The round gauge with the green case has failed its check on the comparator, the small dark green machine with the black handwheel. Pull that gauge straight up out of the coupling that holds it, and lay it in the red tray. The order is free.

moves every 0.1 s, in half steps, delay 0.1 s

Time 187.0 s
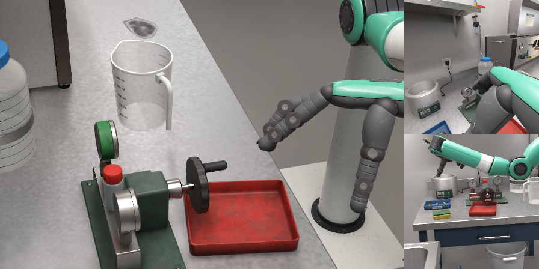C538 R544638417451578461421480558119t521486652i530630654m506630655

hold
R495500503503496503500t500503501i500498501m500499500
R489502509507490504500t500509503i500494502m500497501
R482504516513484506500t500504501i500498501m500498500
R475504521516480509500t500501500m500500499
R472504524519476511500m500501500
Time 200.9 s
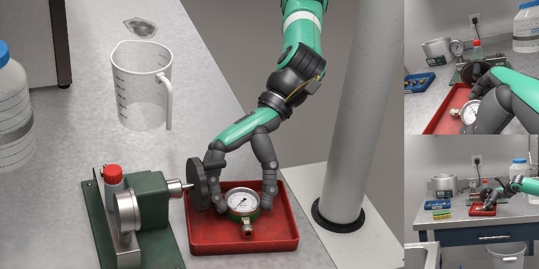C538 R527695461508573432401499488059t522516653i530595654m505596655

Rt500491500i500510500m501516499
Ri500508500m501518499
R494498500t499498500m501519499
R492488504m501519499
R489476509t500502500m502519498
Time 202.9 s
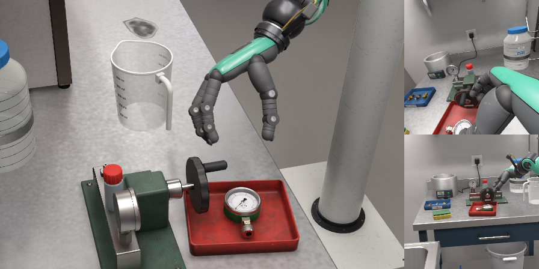C538 R524668475509573432401500486075t521510653i530605654m506606654

hold
hold
hold
hold
hold
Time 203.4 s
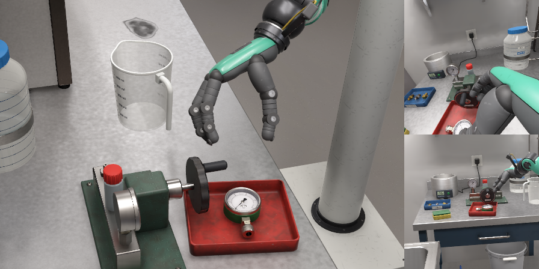C538 R524668475509573432401500486075t521510653i530605654m506606654

done
